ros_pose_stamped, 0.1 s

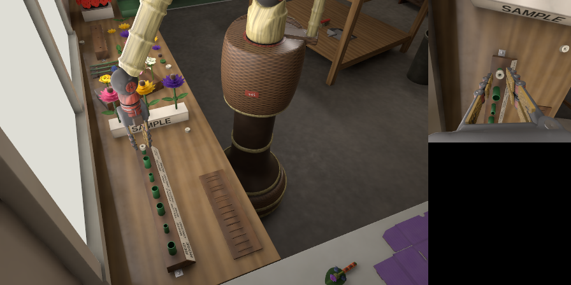R 595 -338 957, -1 0 -100, -77 64 1, 34. Base. Camera 1239 148 1772, -65 -20 -73, -30 95 0
pose: {position: {x: 0.5950, y: -0.3381, z: 0.9568}, orientation: {x: 0.423, y: -0.906, z: -0.003, w: 0.003}}
gripper: {position: 0.0341}
base: {forward: 0.0000, left: 0.0000, turn_left: 0.000}

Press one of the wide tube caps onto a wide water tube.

pose: {position: {x: 0.5842, y: -0.3430, z: 1.0066}, orientation: {x: 0.411, y: -0.912, z: -0.004, w: 0.003}}
gripper: {position: 0.0441}
